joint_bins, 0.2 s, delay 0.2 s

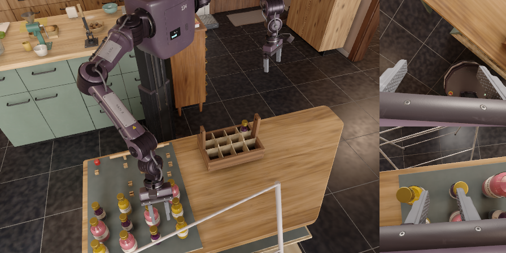R joints 81 71 -111 69 -38 -12 -53, 548 -609 159, 39 -32 -87, -61 -79 2, 42. L joints 116 65 -123 112 -70 0 -47, 474 312 283, 17 0 -99, -3 -100 0, 110. Torso joints 892. Base. Camera 947 -859 1070, -48 52 -71, 77 64 -5

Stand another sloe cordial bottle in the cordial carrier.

127 128 129 125 128 130 128 97 128 128 128 128 128 128 128 255 128 128 128 128
